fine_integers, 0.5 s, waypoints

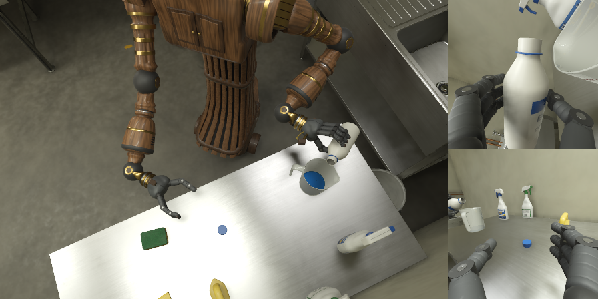R 668 121 1019, 18 98 0, 98 -18 0, 94, tips 0 -57 145, 23 55 147, 0 55 147, -23 55 147. L 294 584 1077, 26 97 0, 29 -8 -96, 63, tips 0 44 145, 23 -36 146, 0 -36 146, -23 -36 146. Camera 820 395 2191, -31 -17 -94, -36 93 -5
66809,12141,101861,-13375,-11197,-13409,9366,0,-5666,14500,2303,5470,14695,0,5470,14695,-2303,5471,14695,29355,58426,107651,-15899,-313,-4392,6259,0,4388,14478,2303,-3626,14618,0,-3641,14615,-2303,-3631,14614

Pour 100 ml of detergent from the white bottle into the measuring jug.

66791,12068,101820,-13393,-11237,-13422,9342,0,-5621,14481,2303,5503,14691,0,5503,14691,-2303,5503,14691,30079,58175,109426,-15558,2114,-1970,4764,0,1629,13898,2303,-2181,14358,0,-2158,14360,-2303,-2158,14359
